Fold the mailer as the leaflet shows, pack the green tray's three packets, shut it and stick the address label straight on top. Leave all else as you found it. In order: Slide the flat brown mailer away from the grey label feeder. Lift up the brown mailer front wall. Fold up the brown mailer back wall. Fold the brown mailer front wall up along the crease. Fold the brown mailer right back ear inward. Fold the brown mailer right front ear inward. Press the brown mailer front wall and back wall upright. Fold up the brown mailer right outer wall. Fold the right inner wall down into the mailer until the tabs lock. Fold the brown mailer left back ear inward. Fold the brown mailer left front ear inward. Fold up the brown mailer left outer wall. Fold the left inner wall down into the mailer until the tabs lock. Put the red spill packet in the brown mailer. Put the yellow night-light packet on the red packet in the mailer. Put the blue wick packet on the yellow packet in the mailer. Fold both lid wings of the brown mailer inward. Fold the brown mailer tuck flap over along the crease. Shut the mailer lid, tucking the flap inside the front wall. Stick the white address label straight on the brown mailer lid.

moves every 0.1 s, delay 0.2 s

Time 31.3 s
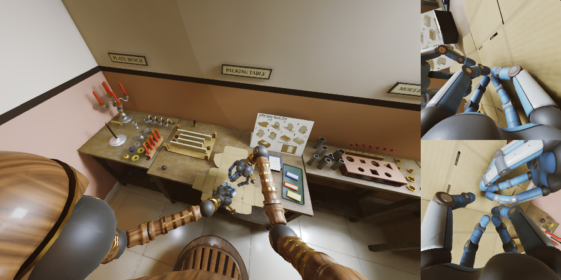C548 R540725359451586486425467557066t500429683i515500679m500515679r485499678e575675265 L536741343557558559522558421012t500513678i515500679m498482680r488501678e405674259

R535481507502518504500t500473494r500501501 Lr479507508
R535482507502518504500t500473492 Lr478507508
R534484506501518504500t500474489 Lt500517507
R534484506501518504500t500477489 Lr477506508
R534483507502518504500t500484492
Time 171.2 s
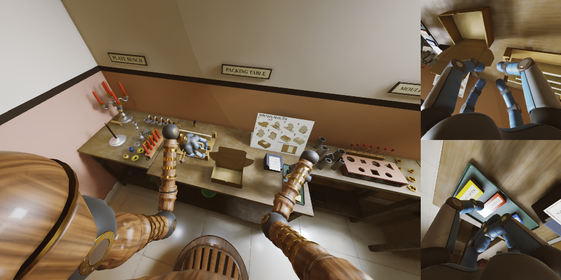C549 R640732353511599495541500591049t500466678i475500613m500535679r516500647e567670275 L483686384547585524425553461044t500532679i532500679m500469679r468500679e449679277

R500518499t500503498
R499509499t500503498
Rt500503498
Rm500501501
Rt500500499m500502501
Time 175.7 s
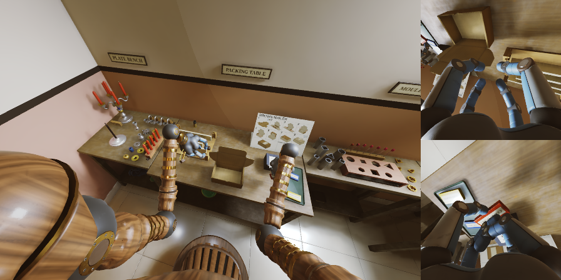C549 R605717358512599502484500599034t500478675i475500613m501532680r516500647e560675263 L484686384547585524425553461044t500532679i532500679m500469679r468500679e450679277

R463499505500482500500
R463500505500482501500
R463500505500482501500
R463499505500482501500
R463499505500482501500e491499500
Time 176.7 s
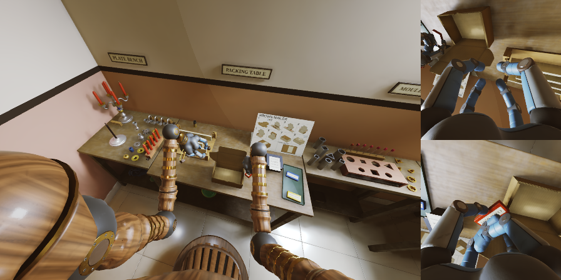C549 R564718365508599509425501566034t500478675i475500613m501531680r516500647e554677258 L484686384547585524425553461044t500532679i532500679m500469679r468500679e450679277

R464500505501482501500
R463500505501482500500
R463501505500483500500
R464504505500483501500
R469516504500486501500
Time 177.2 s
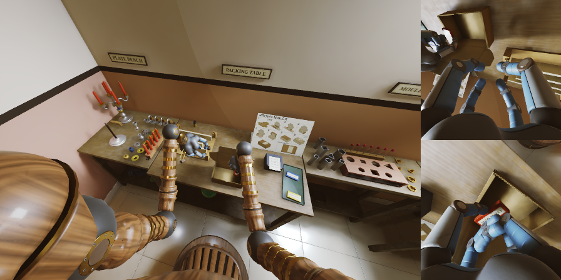C549 R543718368505599511407501537034t500478675i475500613m501531680r516500647e550676260 L484686384547585524425553461044t500532679i532500679m500469679r468500679e450679277

R476527503500491501500
R484533501501496501500
R491534500501499500500
R496529499
R499522499
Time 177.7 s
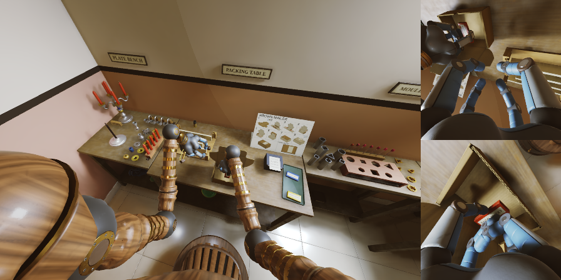C549 R530733370503599511402501522034t500478675i475500613m501531680r516500647e549675260 L484686384547585524425553461044t500532679i532500679m500469679r468500679e450679277

R500517499
R501514499
R501508499
hold
hold
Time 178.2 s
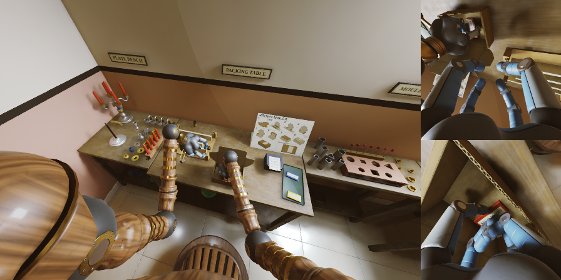C549 R530742370503599511402500522033t500478676i475500613m501531680r516500647e549676259 L484686384547585524425553461044t500532679i532500679m500469679r468500679e450679277

hold
Rm500498500
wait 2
Rt500493500m500504499
hold
Rt500493500
Rt500493500m500505500
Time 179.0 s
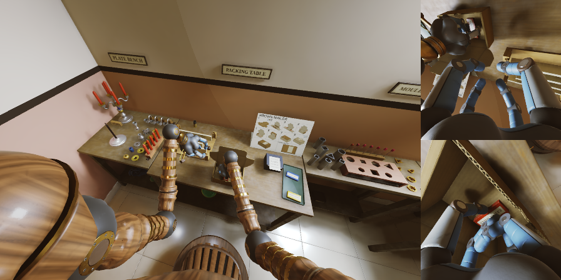C549 R530742370503599512402500522037t500474675i475500613m500531679r516500647e549676259 L484687384547585524425553461044t500532679i532500679m500469679r468500679e450679277

Rm500507501 L501499498
Rm501508502
hold
Rt500500501m501503502
Rt500500501m501499501 L501499499
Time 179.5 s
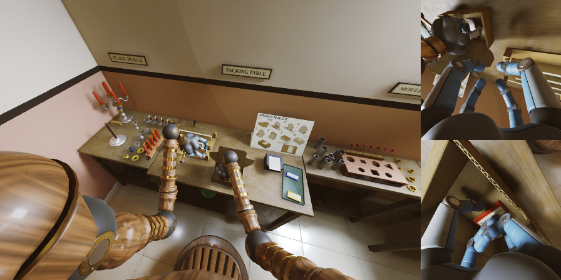C549 R530742370503599512402500522052t500466676i475500613m500538679r516500647e549676259 L484686384547585524425553461044t500532679i532500679m500469679r468500679e450679277

Rm500496501
hold
Rm499496500
Rm499498500
Rm499501500
Rm500504500
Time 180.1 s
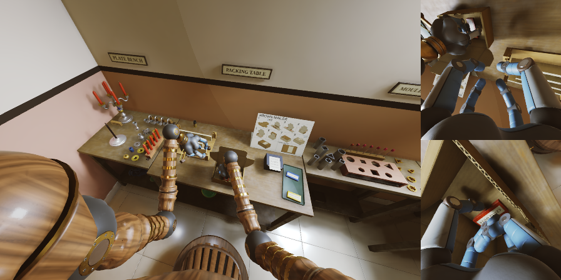C549 R530742370503599512402500522048t500466677i475500613m500533679r516500647e549676259 L484686384547585524425553461044t500532679i532500679m500469679r468500679e450679277

R501498499m500505500
R501485500m501506501
R502470502m501503500e494498505
R505460500t500502499m501500500
R508456496500501500500m500499499
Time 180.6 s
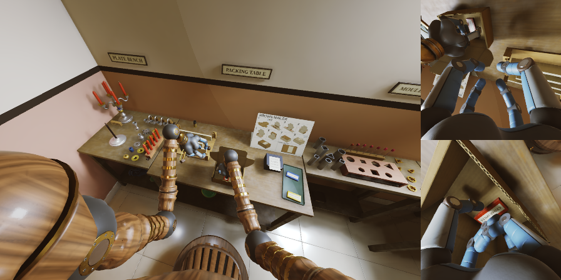C549 R530735370503599512402500522053t500466677i475500613m500538680r516500647e548675260 L484686384547585524425553461044t500532679i532500679m500469679r468500679e450679277

R518462492500506500500t500502498
R528472489499512500500
R535486486499516500500
R538496486499518500500
R538500486500519500500
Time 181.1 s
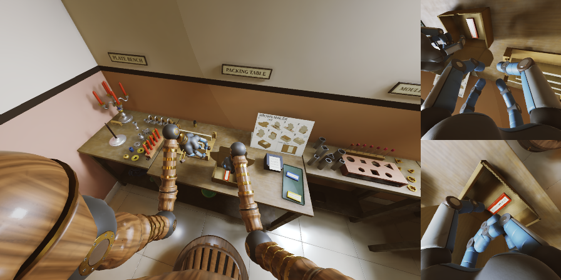C549 R542718366504599512407500537049t500468674i475500613m500537679r516500647e551676258 L484686384547585524425553461044t500532679i532500679m500469679r468500679e450679277

R538500486500518500500
R538500486500518500500
R537500487499519500500
R537500487499518499500
R537500487500518499500
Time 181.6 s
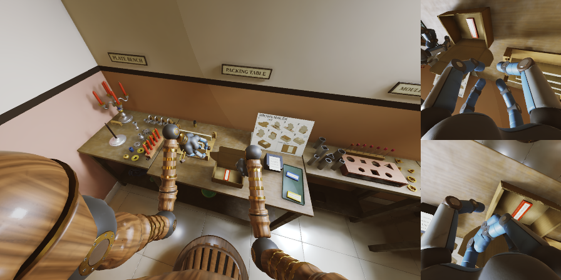C549 R562718360507599509426499567049t500468674i475500613m500537679r516500647e556678253 L484686384547585524425553461044t500532679i532500679m500469679r468500679e450679277

R537500486500518500500
R537500486500518500500
R537500486500518499500
R536500486500518499500
R536499487500518500500
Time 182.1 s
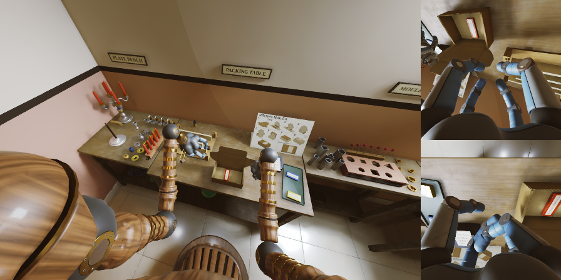C549 R583719353511599506453500588049t500468674i475500613m500537679r516500647e560679250 L484686384547585524425553461044t500532679i532500679m500469679r468500679e450679277

R537499487500518500500
R537500487500518500500 L500499499
R537500487500518499500e501498507
R536499487500518499500
R535500486500518500500
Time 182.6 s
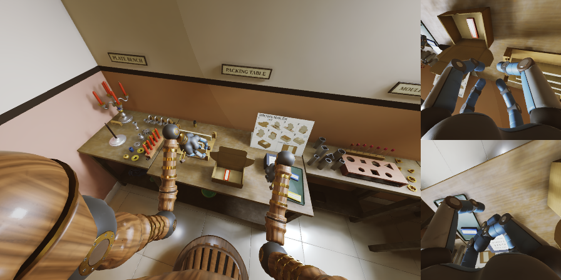C549 R604719346512599502487500599050t500468674i475500613m500537679r516500647e562679251 L484686384547585524425553461044t500532679i532500679m500469679r468500679e450679277

R537500485499518500500
R537500487500518499500
R537500488500518499500
R536501486500518499500
R535505486500518499500
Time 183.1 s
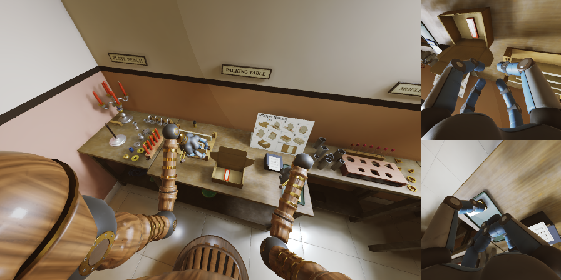C549 R624719340511599497521500598050t500468674i475500613m500537679r516500647e564678256 L484686384547585524425553461044t500532679i532500679m500469679r468500679e449679277

R533511488500517499500
R522523492500511500500
R509530496500504499500
R502521498500501499500
hold
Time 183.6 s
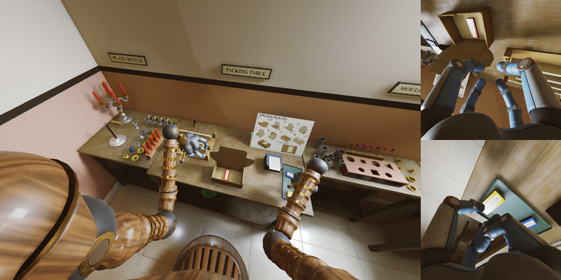C549 R638729335510599494544501590050t500468674i475500613m500537679r516500647e567677259 L484686384547585524425553461044t500532679i532500679m500469679r468500679e449679277

hold
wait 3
L499499499
hold
hold
hold
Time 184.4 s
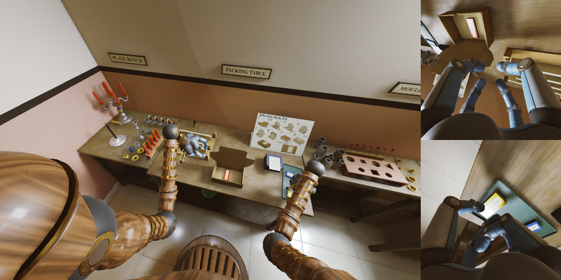C549 R638731335511599494544500590050t500468674i475500613m500537679r516500647e567677258 L483686384547585524425553461044t500532679i532500679m500469679r468500679e449679277

Rt500492500
Rt500483506
Rt500485504
Rt500485503
Rt500485502
Rt500484502
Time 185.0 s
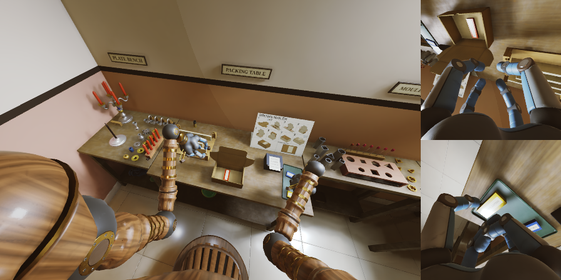C549 R638731335511599494544500590068t500450679i475500613m500537679r516500647e567677258 L483686384547585524425553461044t500532679i532500679m500469679r468500679e449679277

Rt500484501
Rt500486500
Rt500486499
Rt500490500
Rt500493500
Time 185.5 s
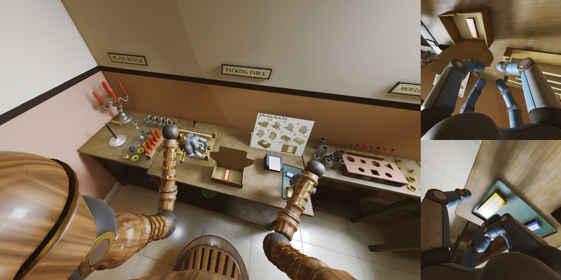C549 R638731335511599494544500590093t500425681i475500613m500537679r516500647e567677258 L483686384547585524425553461044t500532679i532500679m500469679r468500679e449679277

Rt500496500
Rt500510499
Rt500516500
Rt500515500
Rt500511500
Rt500511500
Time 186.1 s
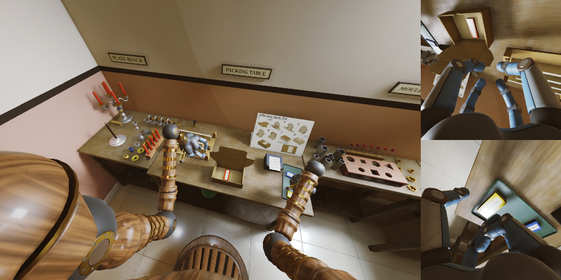C549 R638731335511599494544500590087t500431680i475500613m500537679r516500647e567677258 L483686384547585524425553461044t500532679i532500679m500469679r468500679e449679277

Rt500510500
Rt500510500
Rt500510500
Rt500510499
Rt500510499
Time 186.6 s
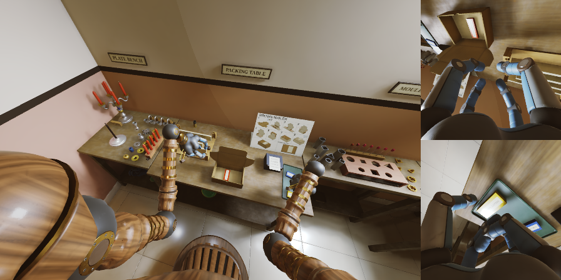C549 R638731335511599494544500590070t500448680i475500613m500537679r516500647e567677258 L483686384547585524425553461044t500532679i532500679m500469679r468500679e449679277

Rt500510499
hold
hold
R501513498500498500500t500503498
R503525497501496500500t500503498
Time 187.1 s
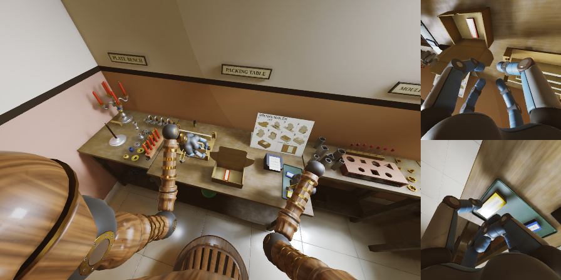C549 R638731335511599494544500590056t500462679i475500613m500537679r516500647e567677258 L483686384547585524425553461044t500532679i532500679m500469679r468500679e449679277

R504522500t500503498
R504512504t500503498
R503507507t500503498
R502505506t500503498
R502502504t500502498 L499500499
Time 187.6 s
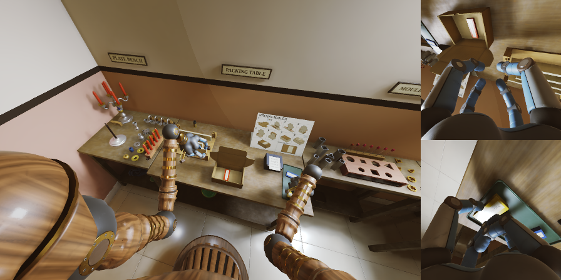C549 R640740336511599495541500591051t500467676i475500613m500537679r516500647e568677259 L483686384547585524425553461044t500532679i532500679m500469679r468500679e449679277

Rt500502498
Rt500502498
Rt500501500
Rt500508499m500496500
Rt500513495m500496501
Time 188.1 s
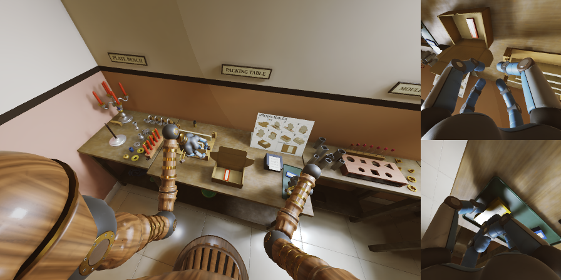C549 R641741338511599495541500591048t500470673i475500613m500537679r516500647e568676260 L483686384547585524425553461044t500532679i532500679m500469679r468500679e449679277

Rt500510496m500496501
Rt500508496
Rt500508496m499496500
Rm499496500
Rm498496501
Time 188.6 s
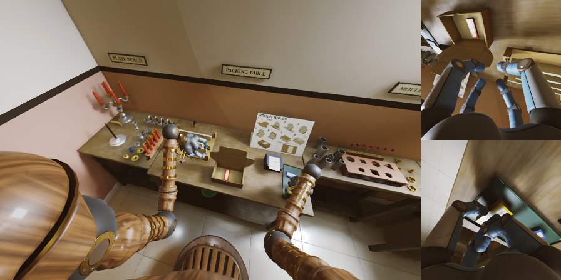C549 R641741338511599496541500591038t500480671i475500613m500538681r516500647e568677260 L483686384547585524425553461044t500532679i532500679m500469679r468500679e449679277

Rm499496500
Rt500502498m499494499
hold
hold
R500490499e497498506
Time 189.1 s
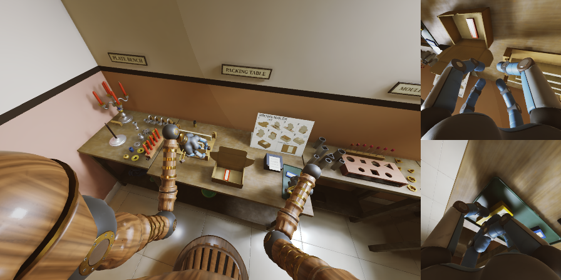C549 R641741338511599496541499591038t500482669i475500613m499539683r516500647e568677260 L483686384547585524425553461044t500532679i532500679m500469679r468500679e449679277

R500478498
R499466499t500503497
R499461499
R500473499t500504497
Rt500505497
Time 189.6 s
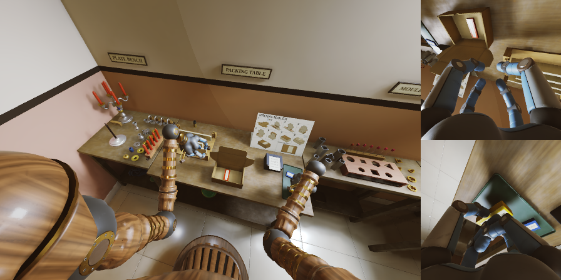C549 R641728338511599496541499591038t500483667i475500613m499540683r516500647e567676262 L483686384547585524425553461044t500532679i532500679m500469679r468500679e449679277

R500499500t500507496m500494499
Rt500508495
R498496500500499500500
R493483501500497500500
R485471503500493500500
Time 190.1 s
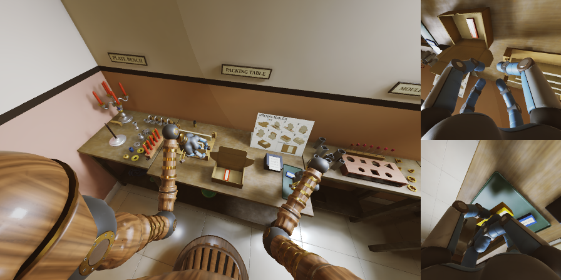C549 R641725338511599495541500591037t500487665i475500613m499543685r516500647e567675263 L483686384547585524425553461044t500532679i532500679m500469679r468500679e449679277

R475477506500488500500
R466490509499484500500
R463498511499483500500
R462500511500482500500
R462499511500482500500
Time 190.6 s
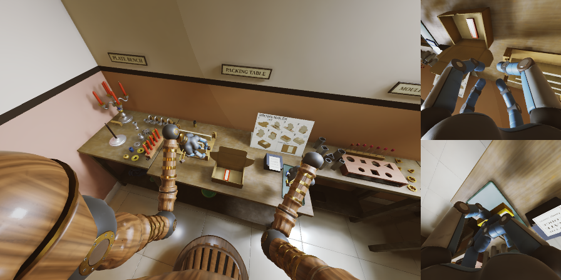C549 R626716342512599498518500598037t500487665i475500613m499544685r516500647e565677259 L483686384547585524425553461044t500532679i532500679m500469679r468500679e449679277

R463499510500482500500
R463499511500482501500
R463500510500482501500
R463500510500483501500
R463500511500483501500
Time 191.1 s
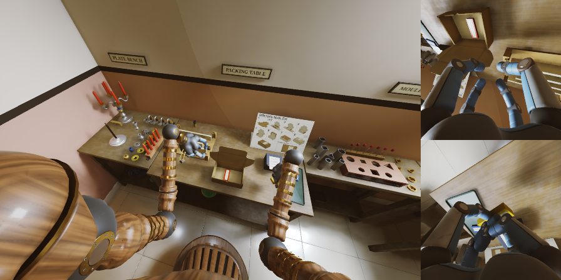C549 R606716348513599502483500599037t500487665i475500613m499544685r516500647e562678254 L483686384547585524425553461044t500532679i532500679m500469679r468500679e449679277

R463499511501482501500
R463499510501482501500
R463499510500482500500 L500499499
R463499511500482500500
R463499511500482501500e490498505
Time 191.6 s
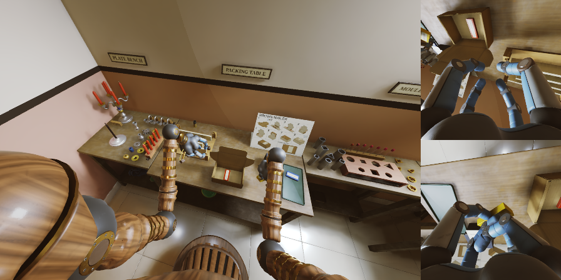C549 R585716354511599506451500587037t500488665i475500613m499544685r516500647e560679252 L483686384547585524425553461044t500532679i532500679m500469679r468500679e450679277

R464500510500483501500
R463499510500483500500
R464499511500482500500
R463499511501482501500
R464499510501482501500
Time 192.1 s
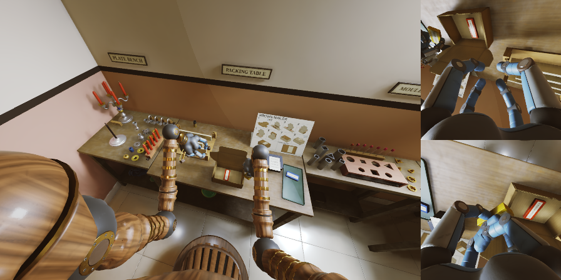C549 R564717360509599509424501565037t500488665i475500613m499544685r516500647e555678255 L484686384547585524425553461044t500532679i532500679m500469679r468500679e450679277

R464499510500482500500
R463499511500482501500
R463501511501483502500
R466505510501484502500
R473515509502486505500
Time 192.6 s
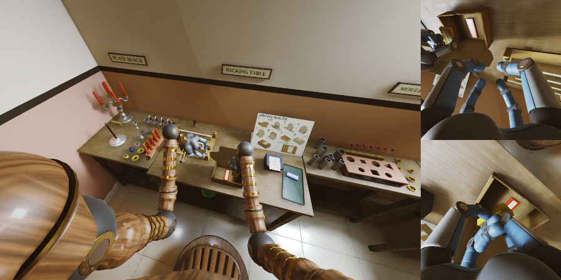C549 R543717366504599511407499536037t500487665i475500613m499544685r516500647e551676259 L484687384547585524425553461044t500532679i532500679m500469679r468500679e450679277

R481525507503490509500
R490532504504494511500
R496532502504497511500
R500525500
R502517499501500503500
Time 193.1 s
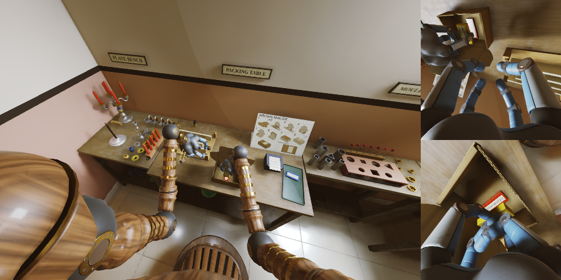C549 R533731371488598515403485519037t500487665i475500613m499544685r516500647e552677257 L484686384547585524425553461044t500532679i532500679m500469679r468500679e450679277

R501513498
R501511498
R501506499
hold
hold
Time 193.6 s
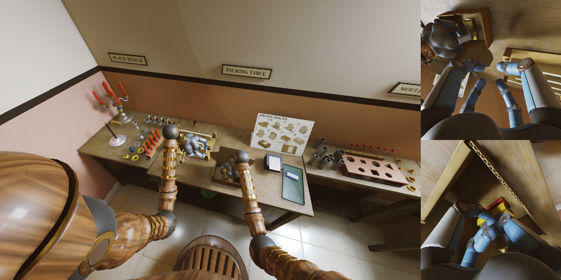C549 R533738370485598515403482519037t500488665i475500613m499544685r516500647e553677256 L484687384547585524425553461044t500532679i532500679m500469679r468500679e450679277

hold
hold
hold
hold
L501499498
hold
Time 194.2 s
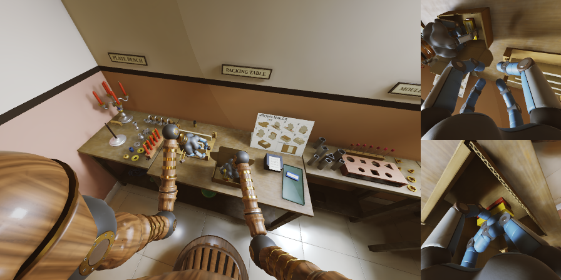C549 R533738370485598516403482519037t500487665i475500613m499544685r516500647e553677256 L484686384547585524425553461044t500532679i532500679m500469679r468500679e450679277

L501499499
hold
Rt500494501m501504499
hold
Rt500494501m502504499
Rt500494501m500504499
Rt500498499m500504499
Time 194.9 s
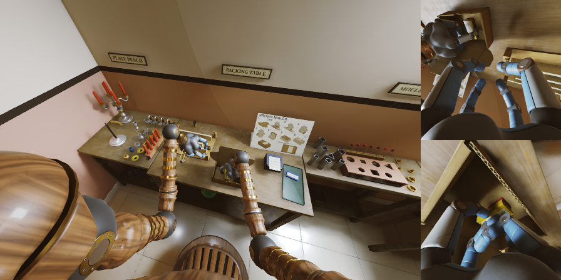C549 R533738371485598516403482519046t500481666i475500613m501547684r516500647e553677256 L484686384547585524425553461044t500532679i532500679m500469679r468500679e450679277

Rt500502498m499504499
Rm499504499
Rm500502499
Rm500500499
Rm500499499
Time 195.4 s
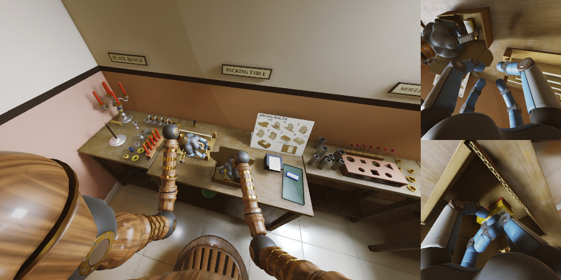C549 R533738371485598516403482519050t500482664i475500613m500552682r516500647e553677256 L484686384547585524425553461044t500532679i532500679m500469679r468500679e450679277

Rm500498498
Rt500500501
Rm500498498
R500497499t500500502m500497499
R500486499t500499502m500498499
R501474499500501498500t500499502
R502463497498502492500t500499500e490496510
R505458494496503488500e487495514
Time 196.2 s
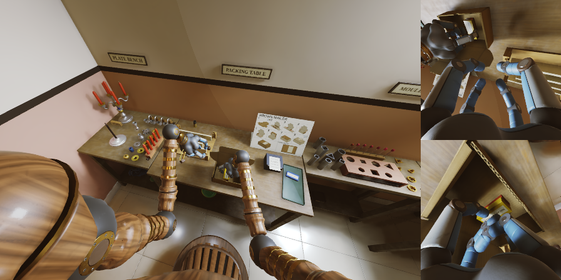C549 R533732370486598516403483520047t500480667i475500613m500547679r516500647e553677256 L484686384547585524425553461044t500532679i532500679m500469679r468500679e450679277

R519465491496508489500t500499499e493497510
R535478488497512492500e501499502
R545489486498514496500t500500499
R549495485499516499500t500501499
R551499484500516500500t500501498
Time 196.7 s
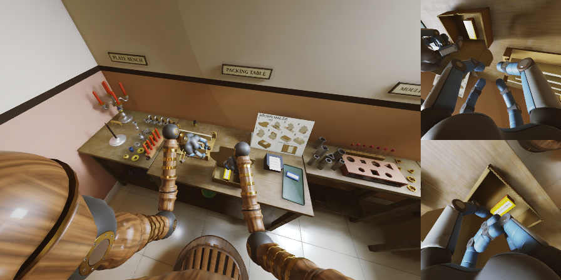C549 R547717366504599512407499536048t500480666i475500613m500547679r516500647e552677257 L484686384547585524425553461044t500532679i532500679m500469679r468500679e450679277

R550499484500515500500
R549498485499515499500t500501498
R548498485499516499500t500502498
R549498487500516500500
R548499489500517500500
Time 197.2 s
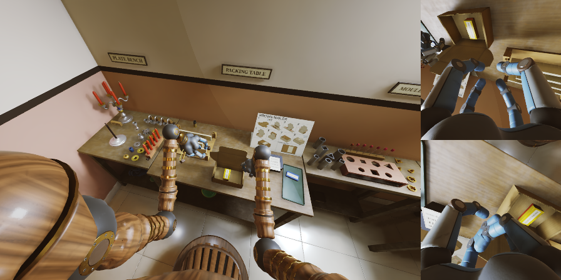C549 R574716358507599509422500562046t500482663i475500613m500547679r516500647e558678253 L484686384547585524425553461044t500532679i532500679m500469679r468500679e450679277

R545500493500517499500
R541500497500517499500t500500501
R537500501500518499500
R534499504500518499500t500499501
R532500506500518499500t500499501e498493523
